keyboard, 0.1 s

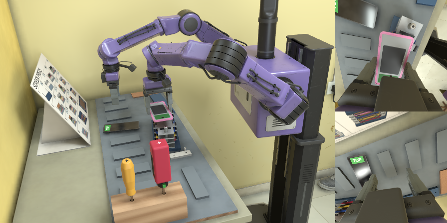R -255 557 1278, 0 100 0, -10 0 99, 76. L -65 532 1095, 0 100 0, 97 0 24, 70. Base. Camera 662, -3 45 89, 100 6 0

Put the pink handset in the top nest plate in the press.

L> d2 f3 w1 e1 x6
